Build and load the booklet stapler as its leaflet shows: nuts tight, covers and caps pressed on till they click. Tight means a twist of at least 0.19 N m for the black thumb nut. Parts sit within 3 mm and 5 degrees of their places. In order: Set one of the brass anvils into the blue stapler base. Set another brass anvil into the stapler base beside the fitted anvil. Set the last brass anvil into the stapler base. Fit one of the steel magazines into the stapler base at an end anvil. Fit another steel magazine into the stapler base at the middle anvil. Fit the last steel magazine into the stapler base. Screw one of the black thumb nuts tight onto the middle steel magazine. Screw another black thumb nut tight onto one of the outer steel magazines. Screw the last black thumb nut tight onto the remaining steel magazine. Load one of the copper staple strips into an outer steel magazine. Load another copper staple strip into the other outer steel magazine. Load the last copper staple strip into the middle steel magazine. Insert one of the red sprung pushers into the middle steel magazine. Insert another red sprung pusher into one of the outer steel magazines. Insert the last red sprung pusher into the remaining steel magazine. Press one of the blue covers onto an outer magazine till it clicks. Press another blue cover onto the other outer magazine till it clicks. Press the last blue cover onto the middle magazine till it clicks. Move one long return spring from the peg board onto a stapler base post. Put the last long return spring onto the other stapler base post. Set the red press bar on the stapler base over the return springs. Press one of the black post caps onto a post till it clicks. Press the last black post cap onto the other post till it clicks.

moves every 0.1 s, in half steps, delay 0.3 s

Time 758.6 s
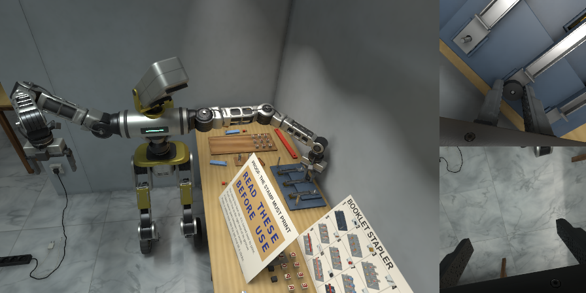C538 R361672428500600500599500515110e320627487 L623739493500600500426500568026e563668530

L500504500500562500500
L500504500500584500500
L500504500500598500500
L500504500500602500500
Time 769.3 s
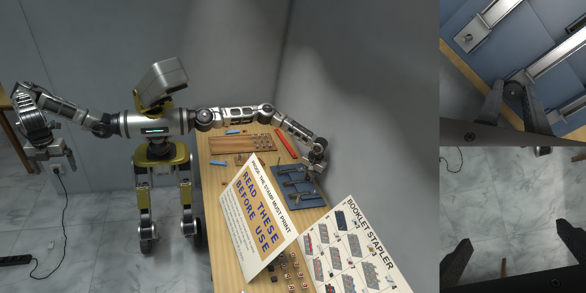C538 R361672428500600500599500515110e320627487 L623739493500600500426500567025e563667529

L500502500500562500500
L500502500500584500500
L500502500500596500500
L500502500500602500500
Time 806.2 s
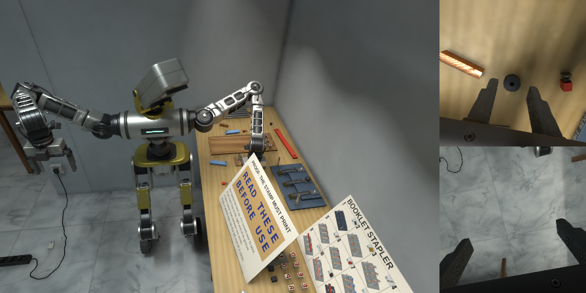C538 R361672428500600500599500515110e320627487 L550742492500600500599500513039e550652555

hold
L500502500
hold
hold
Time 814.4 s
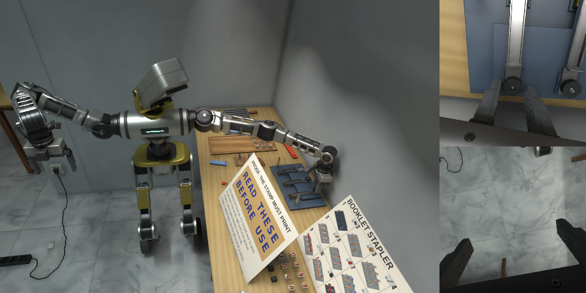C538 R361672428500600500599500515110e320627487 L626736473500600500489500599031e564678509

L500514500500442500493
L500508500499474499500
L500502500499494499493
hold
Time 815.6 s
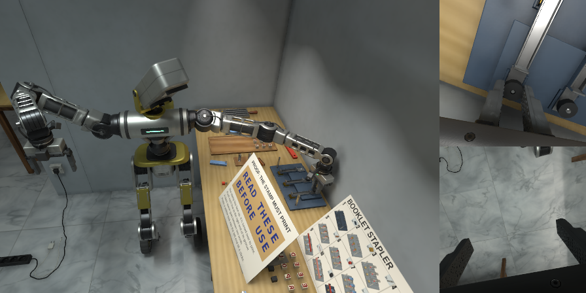C538 R361672428500600500599500515110e320627487 L626739473500600500476500597023e563679509

L499500501503560500510
L499500501501526501508
L500500500500506500500
hold
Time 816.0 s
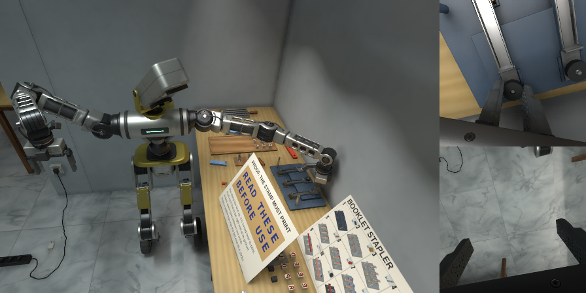C538 R361672428500600500599500515110e320627487 L626739473501600499541500591023e563679509

L500496500500482500500
L500488500500454500500e503486503
L500484500500428500500e500486506
L500486500500410500500
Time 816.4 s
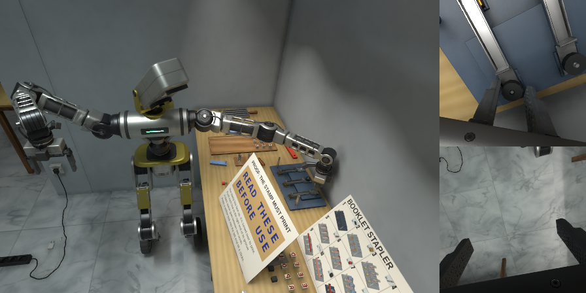C538 R361672428500600500599500515110e320627487 L626739473500600500546500589031e563679509

L500496500500402500500
L500504500500398500500
L500510500500406500500
L500516500500418500500
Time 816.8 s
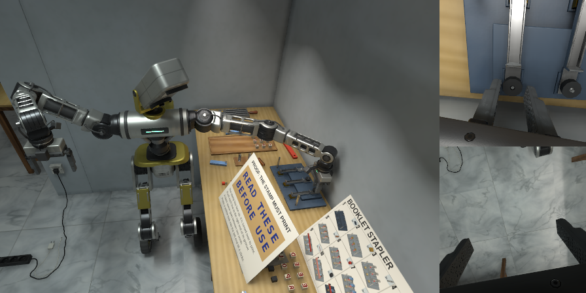C538 R361672428500600500599500515110e320627487 L626736473500600500490500599031e564677509

L500514500500442500493
L500506500499472499500
L500502500499494499493
hold
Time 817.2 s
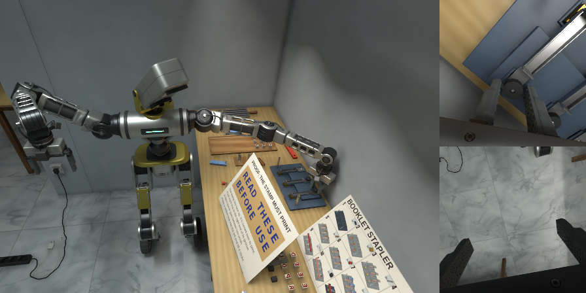C538 R361672428500600500599500515110e320627487 L626739473500600501430500572031e564678509

L500502500500518500500
L500502500500546500500
L500502500501572501500
L500502500501592501500
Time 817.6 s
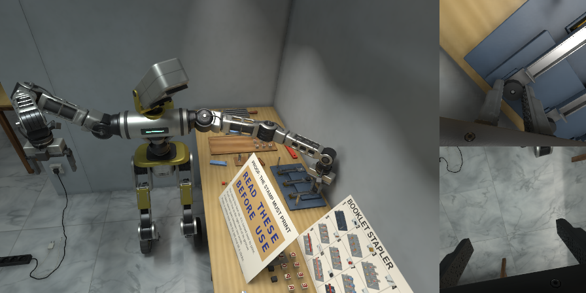C538 R361672428500600500599500515110e320627487 L626739473501600500427501568025e564679509

L500502500500600500500
L500502500500602500500
L500502500501594501500
L500502500501582501500
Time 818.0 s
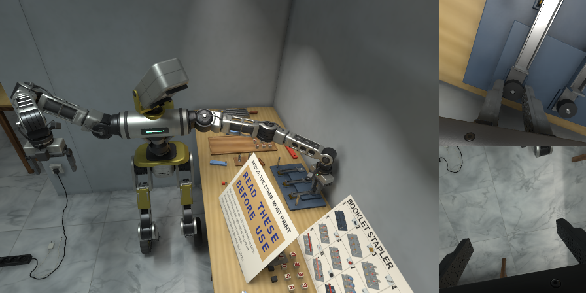C538 R361672428500600500599500515110e320627487 L626739473501600500476500597025e563679509

L500502500501560499510
L499502501501528499506
hold
hold
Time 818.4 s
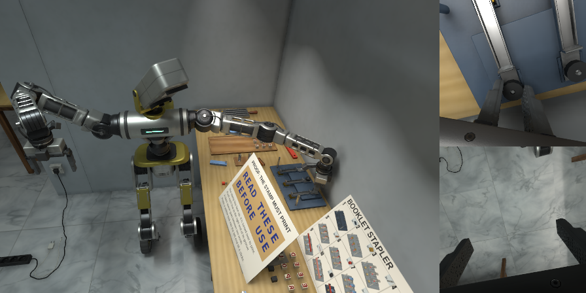C538 R361672428500600500599500515110e320627487 L626739473500600500541500591025e563679508

hold
hold
L500500500
hold
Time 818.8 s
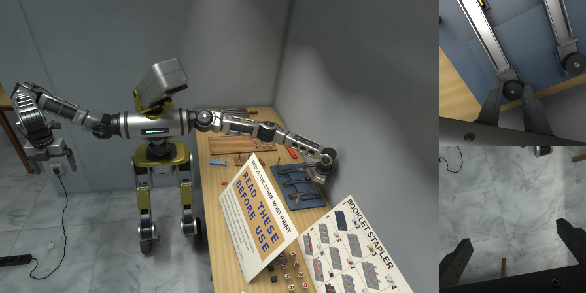C538 R361672428500600500599500515110e320627487 L626739473501600500547500588029e563679509

L500496500500484500500
L500488500500454500500
L500484500500426500500
L500486500500410500500
L500494500497402500500
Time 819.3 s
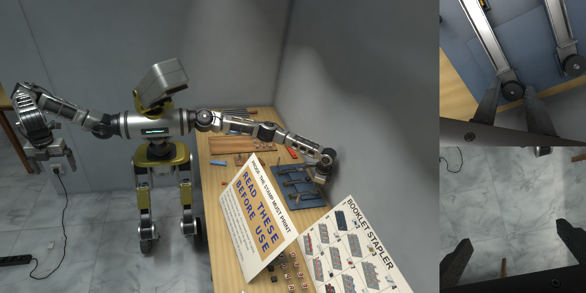C538 R361672428500600500599500515110e320627487 L626739473500600500543500590031e563679509

L501504501499400499500e503494503
L501510501500406500500
L501514499500416500500
L500514500500440500493
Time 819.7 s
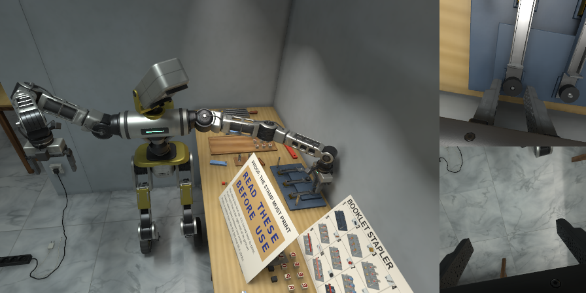C538 R361672428500600500599500515110e320627487 L626736473500600500480500598031e564678510

L500508500500474500500
hold
L500502500500500500493
hold
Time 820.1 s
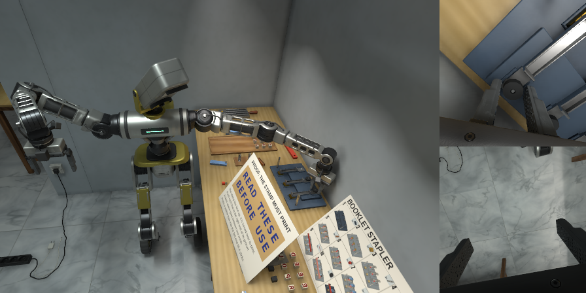C538 R361672428500600500599500515110e320627487 L626739473500600500427500569029e563679509

hold
L500502500500518500500
L500502500500546500500
L500502500500572500500
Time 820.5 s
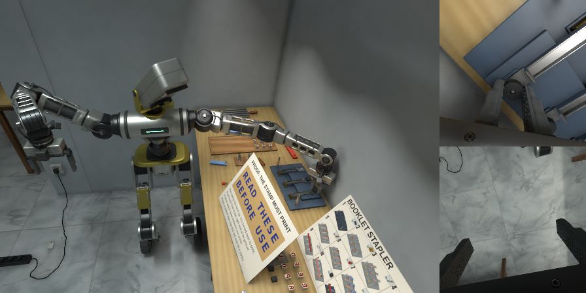C538 R361672428500600500599500515110e320627487 L626739473500600500426500567024e563679509

L500502500500590500500
L500502500500600500500
L500502500500602500500
L500502500500594500500
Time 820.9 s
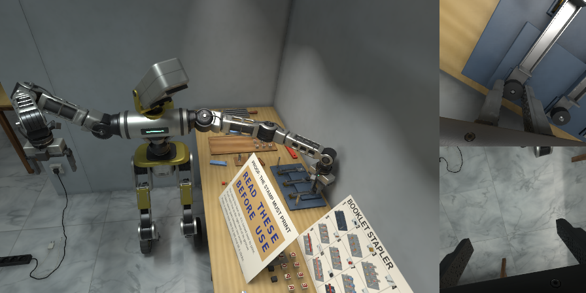C538 R361672428500600500599500515110e320627487 L626739473501600500458500591024e563679509

L499502501500582500500
L499502501500560500500
L499502501501528501500
hold
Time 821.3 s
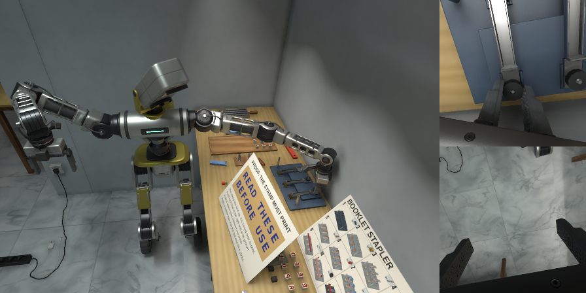C538 R361672428500600500599500515110e320627487 L626739473501600500529500596024e563679509

hold
L499502501500500500510
L499502501500498500507
hold
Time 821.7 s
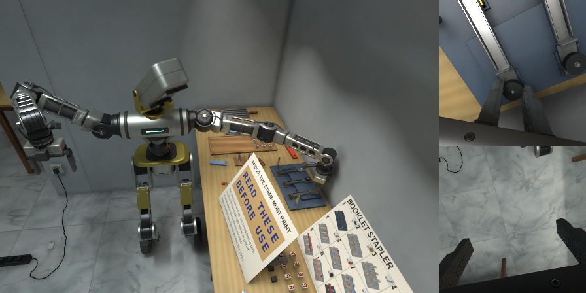C538 R361672428500600500599500515110e320627487 L626739473500600500547500588024e563679509

hold
hold
L500498500500500500500
L500498500500496500500
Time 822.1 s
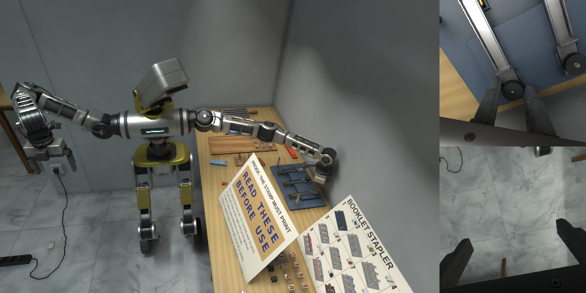C538 R361672428500600500599500515110e320627487 L626739473500600500547500588031e563679509

L500492500500470500500
L500486500500438500500
L501484501500416500500
L501488501500406500500
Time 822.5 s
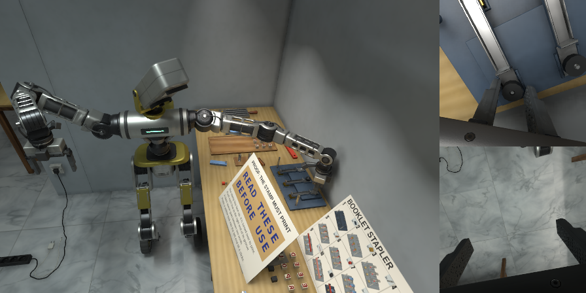C538 R361672428500600500599500515110e320627487 L626739473500600500543500590031e563679509

L500498500500400500500
L500508500500400500500e500496500
L500514500500412500500
L500514500500428500493
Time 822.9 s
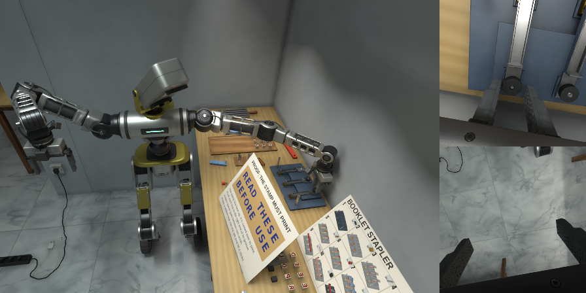C538 R361672428500600500599500515110e320627487 L626736473500600500480500598031e564678509

L500512497500458500500
L501504499499486499493
L500502500
L500502500500506500500
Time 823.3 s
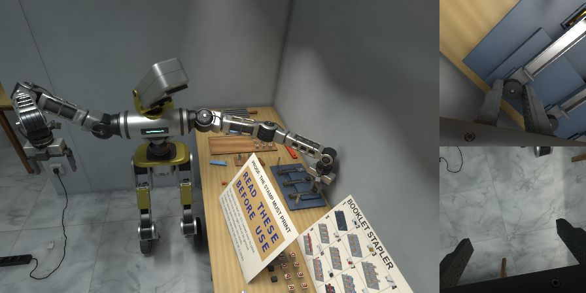C538 R361672428500600500599500515110e320627487 L626739473500600500428500569025e563678509

L500502500500530500493
L500502500500560500504
L500502500501584501500
L500502500500596500500
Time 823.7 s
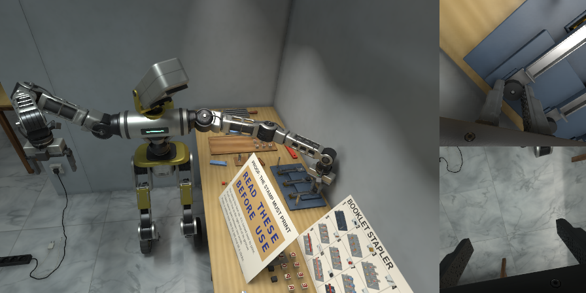C538 R361672428500600500599500515110e320627487 L626739473501600500429500570023e563679509

L500502500500602500500
L500502500501600501500
L500502500501588501500
L500502500500572500510
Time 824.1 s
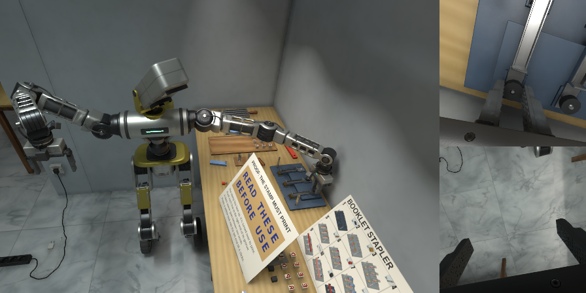C538 R361672428500600500599500515110e320627487 L626739473501600500485501599023e563679509

L499502501501542499508
L500500500501514499500
L500500500500502500500
L500498500499496501500
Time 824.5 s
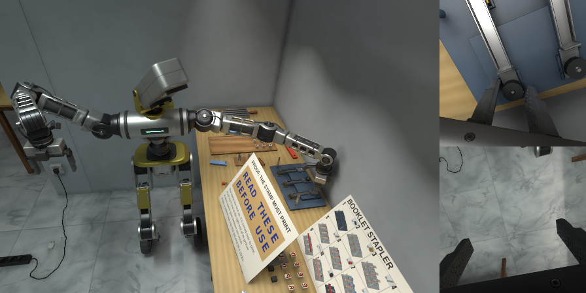C538 R361672428500600500599500515110e320627487 L626739473500600500545500590033e563679509

L500492500500470500500
L500486500500438500500
L500486500500416500500
L500490500500406500500
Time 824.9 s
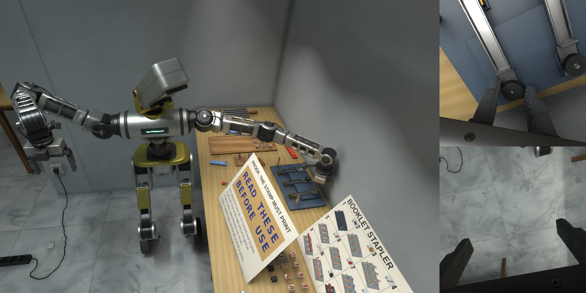C538 R361672428500600500599500515110e320627487 L626739473500600500543500590031e563679509

L500498500500400500500
L501506501500400500500e499498499
L500514500500412500500
L500516500499428501493
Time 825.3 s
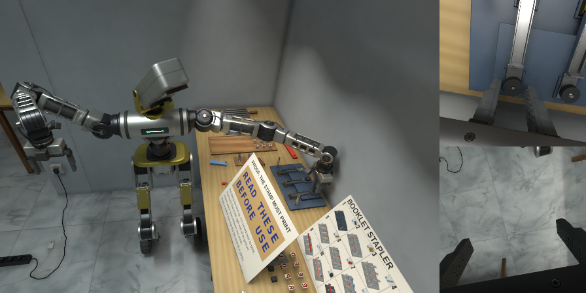C538 R361672428500600500599500515110e320627487 L626736473501600500480500598031e564678509

L500512500500458500500
L500504500500486500493
L500504500500498500500
L500504500500506500500
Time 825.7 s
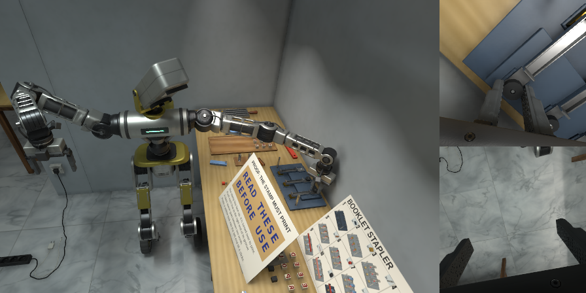C538 R361672428500600500599500515110e320627487 L626739473500600500427500569026e563679508

L500504500500532500500
L500504500500562500500
L500504500500584500500
L500504500500598500500
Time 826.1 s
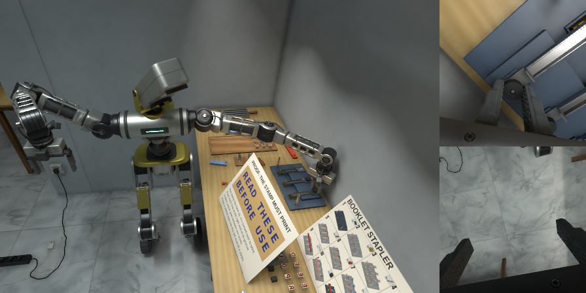C538 R361672428500600500599500515110e320627487 L626739473500600500428500570025e563679508

L500504500500604500500
L500504500500602500500
L500504500500592500500
L499504501500576500510
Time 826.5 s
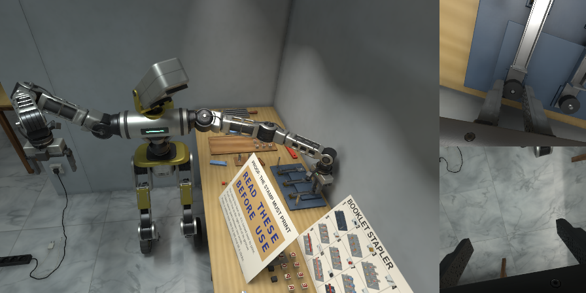C538 R361672428500600500599500515110e320627487 L626739473500600500485500599025e563679508

L499504501500544500506
L500502500500516500500
hold
L500498500500496500500
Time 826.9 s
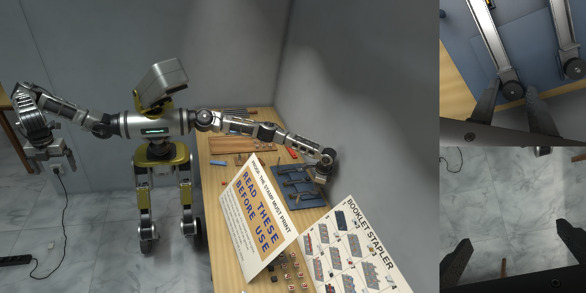C538 R361672428500600500599500515110e320627487 L626739473500600500544500590033e563679509

L500492500500470500500
L500486500500440500500
L500484500500418500500
L500490500500406500500e500492503
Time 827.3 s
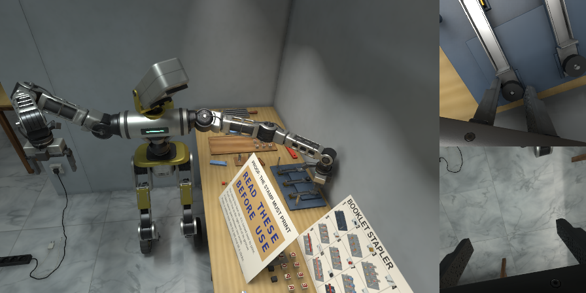C538 R361672428500600500599500515110e320627487 L626739473500600500543500590031e563679509

L500498500500400500500e501492501
L500506500500400500500
L501514501500412500500
L500516500499428499493
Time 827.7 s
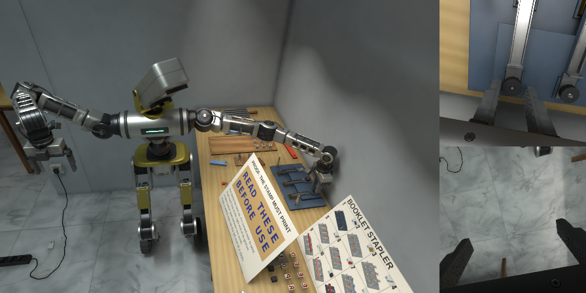C538 R361672428500600500599500515110e320627487 L626737473500600500480500598031e564678509

L500510500499458499500
L500504500500486500493
hold
L500504500500506500493
